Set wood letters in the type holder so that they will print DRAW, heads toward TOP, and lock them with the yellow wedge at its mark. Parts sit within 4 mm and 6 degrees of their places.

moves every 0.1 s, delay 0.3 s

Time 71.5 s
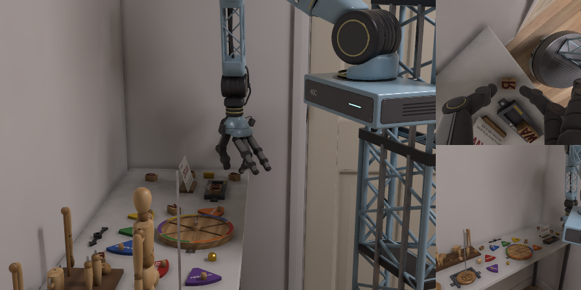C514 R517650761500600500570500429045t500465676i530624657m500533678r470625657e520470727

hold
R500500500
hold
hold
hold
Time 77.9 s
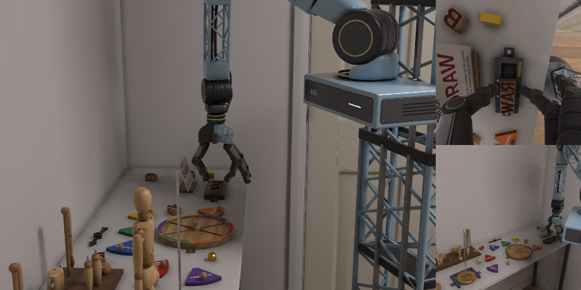C514 R502648733500600500600500492045t500465675i530604672m500534678r470604672e512465713

Ri500504496
hold
Ri500495504r500498501
Ri500488509r500492507
Rr500489509
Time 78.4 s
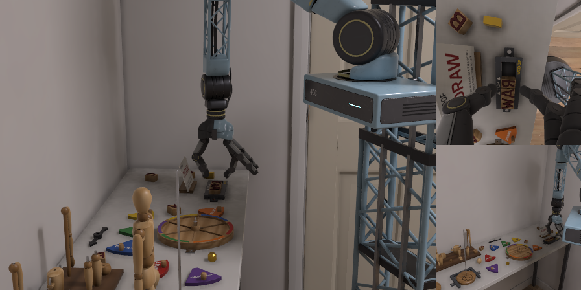C514 R501645733501600500600499492045t500465676i530623658m500533678r470624658e513463712

Ri500488509r500491507
Ri500488508r500488508
Ri500487508r500487508
Ri500487507r500487508
Ri500487507r500487507
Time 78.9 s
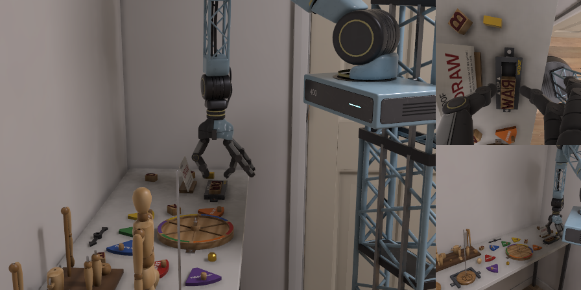C514 R501645733501600500600499492045t500465676i530612667m500533678r470613667e513463712

Ri500487506r500487506
Ri500486506r500487506
Ri500486505r500486505
Ri500486505r500486505
Ri500486504r500487504
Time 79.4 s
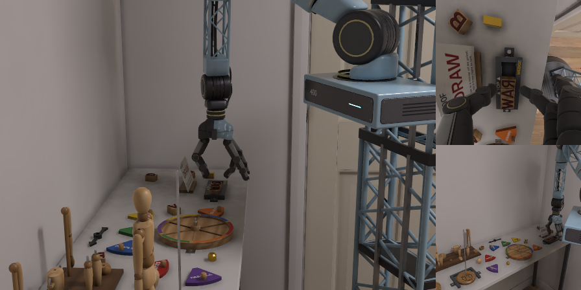C514 R501645733501600500600499492045t500465676i530593678m500533678r470594678e513463712

R500499500i500486504r500489503
R499495500500498500500i500487503r500491502
R497489501500495500500i500489502r500493501
R492476504500488500500r500494501e507482488
R487465507500481500500i500495500r500495500e510474481
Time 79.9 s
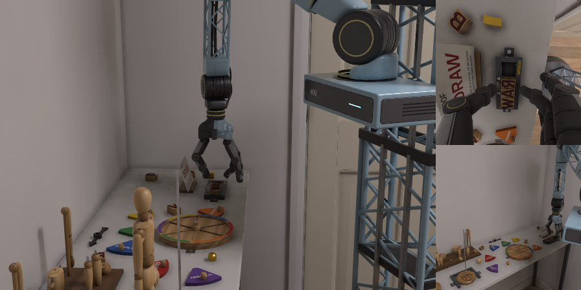C514 R501645733501600500600499492045t500465676i530573685m500533678r470575685e513463712

R482461510500474500500i500496500r500495500e509474479
R478466511500468500500i500496500r500495500e508480484
R476479512500466500500i500496500r500495500
R477491513500465500500i500496500r500494500
R476498513500465500500i500496499
